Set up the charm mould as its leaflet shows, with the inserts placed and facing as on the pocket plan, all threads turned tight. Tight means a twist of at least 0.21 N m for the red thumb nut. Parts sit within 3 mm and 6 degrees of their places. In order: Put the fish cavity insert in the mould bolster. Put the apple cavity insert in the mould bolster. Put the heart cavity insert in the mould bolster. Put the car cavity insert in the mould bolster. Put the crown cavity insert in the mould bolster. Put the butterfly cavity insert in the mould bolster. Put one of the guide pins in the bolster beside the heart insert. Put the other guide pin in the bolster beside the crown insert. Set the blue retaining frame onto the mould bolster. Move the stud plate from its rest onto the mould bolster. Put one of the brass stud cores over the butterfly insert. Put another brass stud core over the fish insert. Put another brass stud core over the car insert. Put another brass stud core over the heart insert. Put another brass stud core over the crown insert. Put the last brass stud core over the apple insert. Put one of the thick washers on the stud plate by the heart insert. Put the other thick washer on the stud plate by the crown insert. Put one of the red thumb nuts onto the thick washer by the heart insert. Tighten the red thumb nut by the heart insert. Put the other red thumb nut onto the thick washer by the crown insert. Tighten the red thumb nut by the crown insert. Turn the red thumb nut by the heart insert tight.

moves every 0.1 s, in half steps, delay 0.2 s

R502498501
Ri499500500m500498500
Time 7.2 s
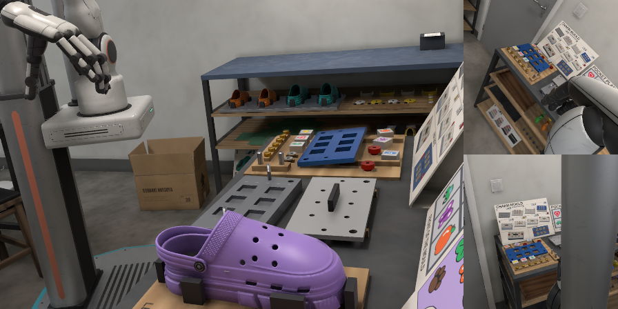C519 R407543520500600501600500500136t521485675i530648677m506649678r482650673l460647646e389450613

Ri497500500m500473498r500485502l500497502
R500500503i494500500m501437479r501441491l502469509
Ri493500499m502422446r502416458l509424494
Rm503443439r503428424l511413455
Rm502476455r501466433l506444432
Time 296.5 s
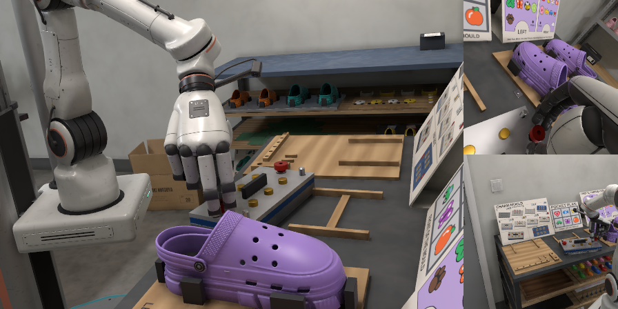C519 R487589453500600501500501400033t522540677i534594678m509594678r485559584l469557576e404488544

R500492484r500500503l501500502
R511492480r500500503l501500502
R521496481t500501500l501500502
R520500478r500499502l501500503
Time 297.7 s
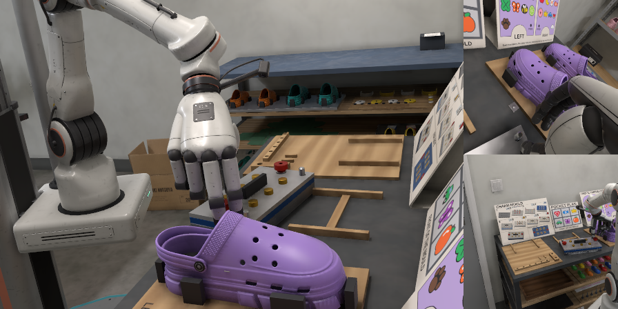C519 R489589442501600502499502400031t532541676i534594678m509594678r486557594l470556584e409490538

R482500529t492493501
R496500533t495489502
R506500533t499488502
R517502527t503488503
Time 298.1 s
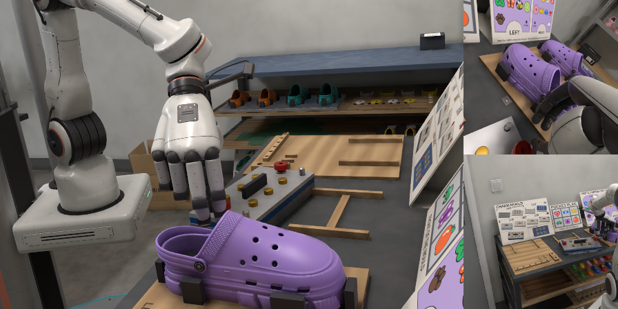C519 R483588445501600501500501400024t517549674i534594678m509594678r486557594l470556584e405489542

R526502518t506489502
R531502507t508493502
R529502495t509498501
R524500483t508503501
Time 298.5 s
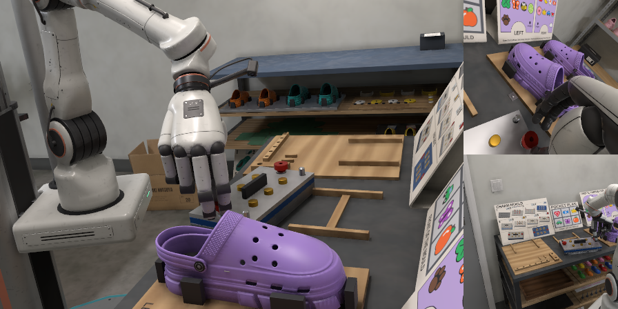C519 R486588450500600501500501400037t513535676i534594678m509594678r486557594l470556584e404489543

R514500476t505505500
R503500471t503507499
R493500471t501509498
R480500477t498511498
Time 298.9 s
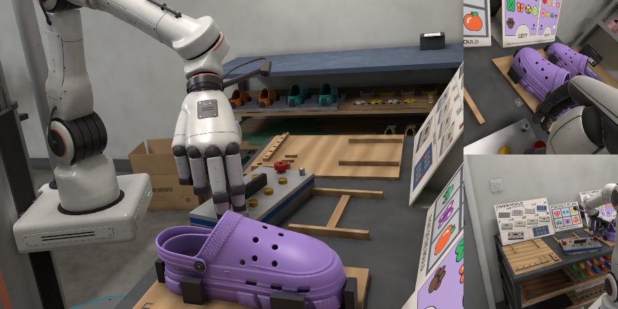C519 R491589447500600502500502400043t523530678i534594678m509594678r486557594l470556584e409489539

R471498485t495511498
R465498495t491508499
R461498507
R468498521t486497501
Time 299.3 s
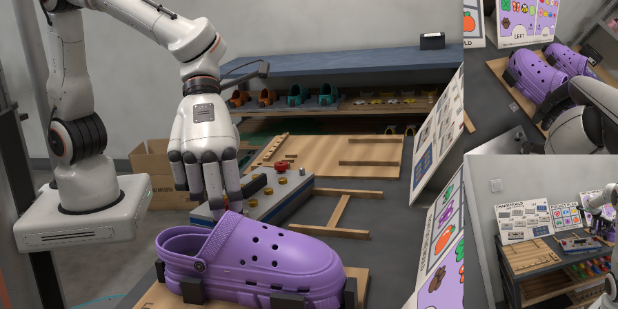C519 R489589442501600502499502400033t533539676i534594678m509594678r486557594l470556584e409490538

R481500531t489492501
R495502535t491487502
R506500533t496486502
R517502527t501487503
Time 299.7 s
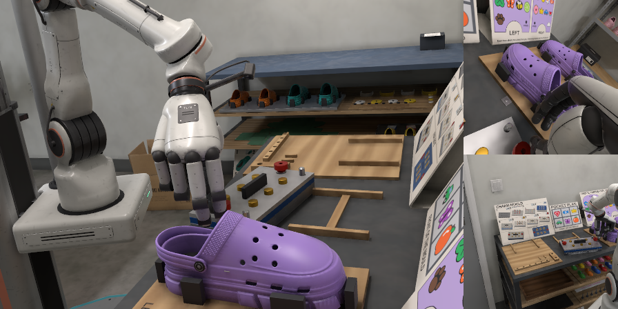C519 R483589445501600501499501400022t519550674i534594678m509594678r486557594l470556584e405489542

R525502520t505489502
R529502508t508494502
R529500495t509498501
R524500483t506502500
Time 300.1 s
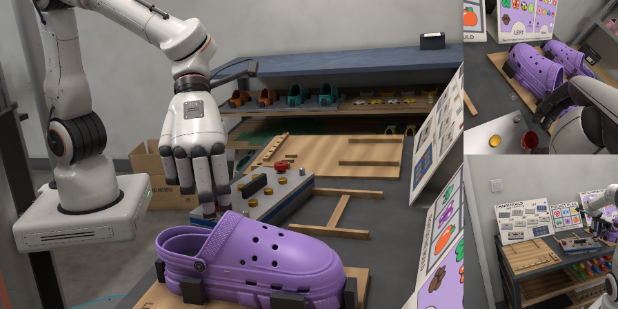C519 R486589450500600501500501400038t513535677i534594678m509594678r486557594l470556584e404489543

R514500476t505505500
R503500471t503507499
R491498472t501509499
R480500477t498511498
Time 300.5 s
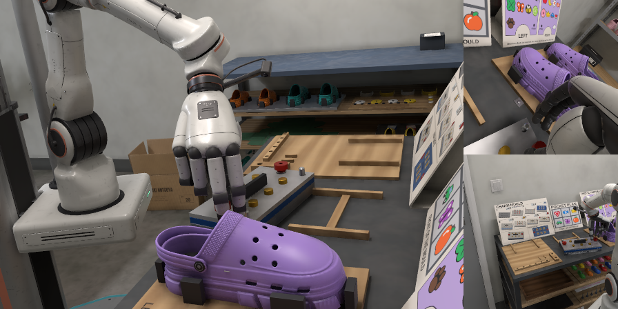C519 R491589447500600502500502400043t523530678i534594678m509594678r486557594l470556584e409489539

R470500483t494511498
R464500497t491509498
R461500507
R468498521t486496500
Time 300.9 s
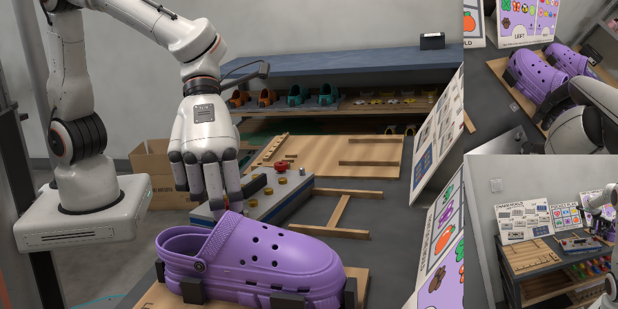C519 R489589442501600502499502400034t533539677i534594678m509594678r486557594l470556584e409490538

R481500531t489492501
R495500535t491487503
R506500533t497486503
R516502528t502487503
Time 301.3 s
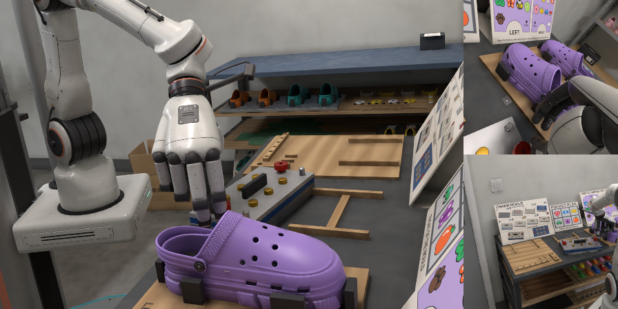C519 R483589445501600501500501400023t518550673i534594678m509594678r486557594l470556584e405489542

R524502522t505489503
R518504519t508494502
R507508523t508499501
R499506517t505504499
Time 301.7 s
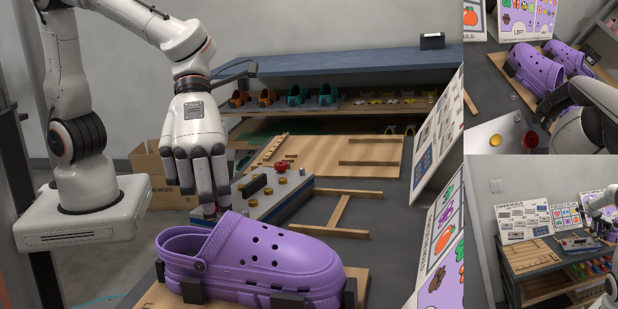C519 R487589451500600501500501400039t515533677i534594678m509594678r486557594l470556584e405489543

Rt502505499
Rt501505499
hold
Rt500503500i500499501m500497500
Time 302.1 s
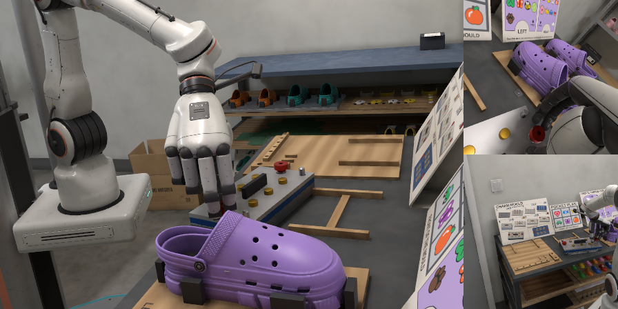C519 R487590453500600501500501400037t521536677i534594678m509594678r486557594l470556584e404488543

Rt500505500i500496501m500494500
hold
Rt500505500i499493500m500494500
Rt500504500i499493500m500494500
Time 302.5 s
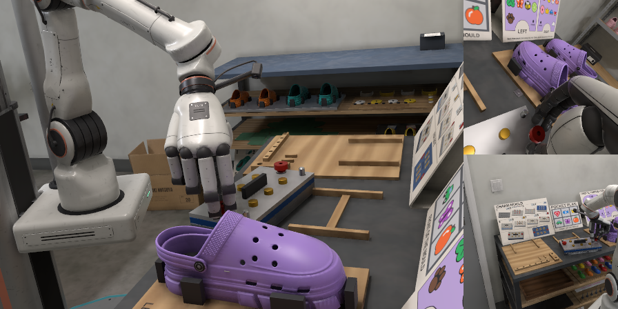C519 R487590453500600501500501400029t522541677i534592679m509590678r486557594l470556584e404488543

Rt499504500i500493500m500499500
Rt500505498i500496498m500497498
Rt501516495i499492497m499492496r500501497l500500498
Rt503527491i497487495m499486494r500500496l501500496
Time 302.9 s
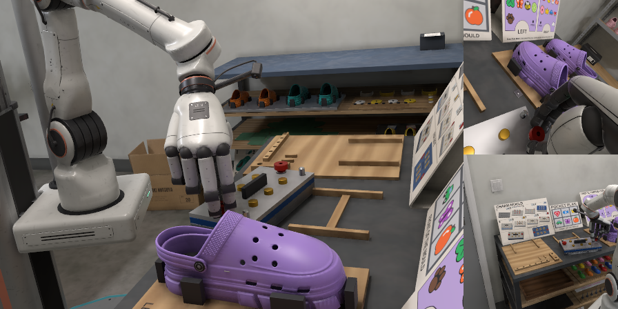C519 R487590453500600501500501400022t521544677i534587679m509587679r486557594l470556584e404488543

Rt502521493i498489496m499489495r500500496
R499498502500502500500m500489496r500500496l501501496
R500498503500522500500t502521493i498488496r500500496l501501496
R502496501500544500500r500501496
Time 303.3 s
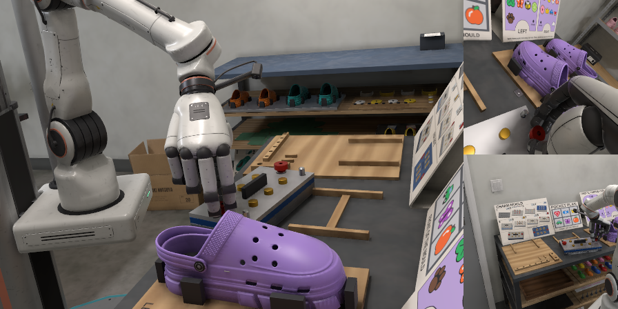C519 R487590453500600501500501400018t522546676i534586678m508586678r486557590l470556581e404488543

R502498501499568502500t502523493i497487496m499488495r500501496l500501497
R503498500500588503500t502527491i497485495m499486494r500501496l500501497
R503498500502598501500t502529490i497484495m499485493r500501496l500501497
R503498500502602501500r500501497l500501497
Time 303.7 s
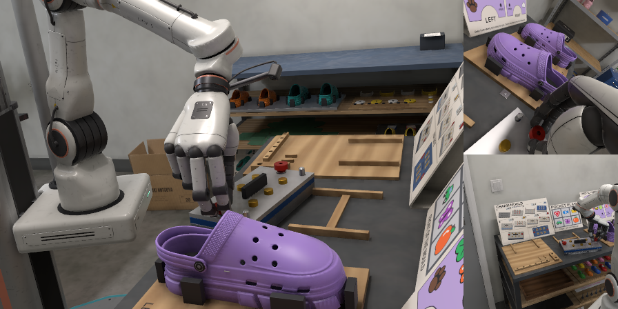C519 R487590453500600500453500412018t522546676i534586678m508586678r486558584l470558576e415491537

R501498498502604501500r499501497
R501498498502606501500r499502498l500501498
R501498498502608501500
R500498497503606500500
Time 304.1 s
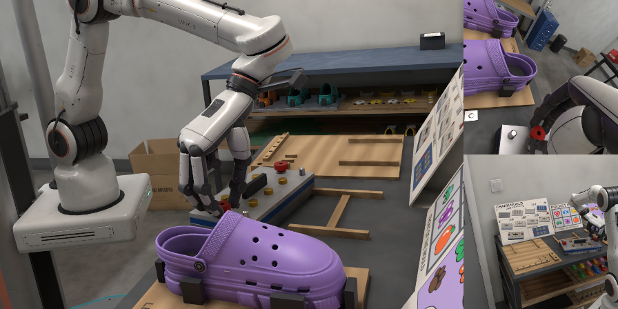C519 R487590453500600499408500461017t522547676i535585678m508586678r486559581l469559573e430497528

R498498499503608500500r500502499
R498498499503608500500
R498498499501602498500
R498498499503594497500
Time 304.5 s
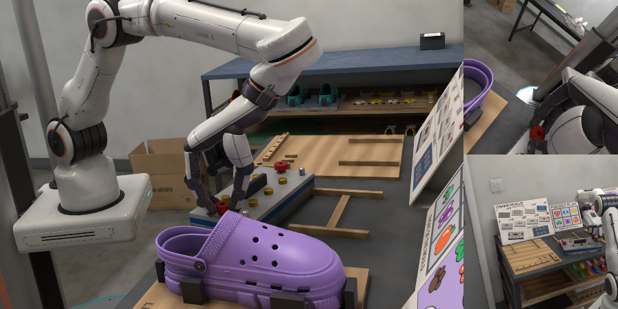C519 R488590453498600499408499540017t522547676i535585678m508586678r486561579l469559572e442510512

R498498499503588497500
R497498500500582497500
R497498500500574497500
R497498500501564496500
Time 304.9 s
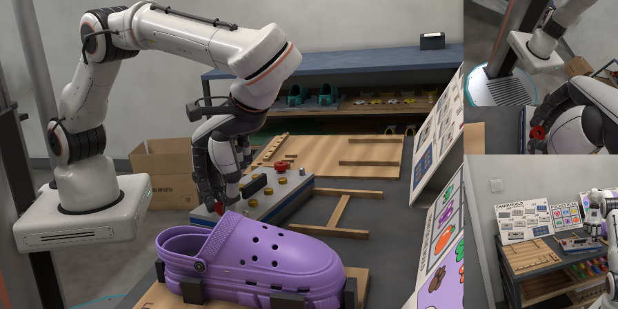C519 R488590453497600500456499590017t522547676i535585678m508586678r486561579l469559572e441516502

R497498500501546496500
R499498502500524497500
hold
hold
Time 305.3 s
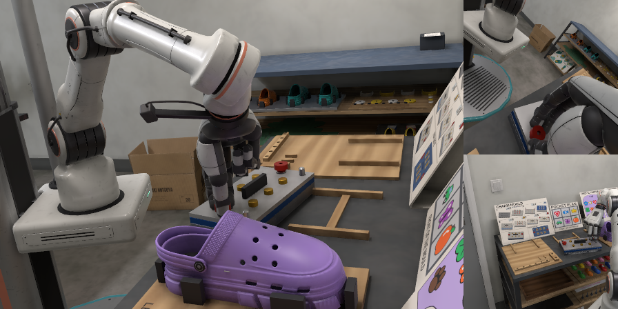C519 R487590453497600501495499600017t522547676i535585678m508586678r486561579l469559572e434513500

R500498500500496497500t503526491i496486495m500487494
R500498500500488497500t501512497i498494498m500494498
R500498500498470499500t500499500i501500500m499500500
R500498500500452500500t499499500i501500500m500501500
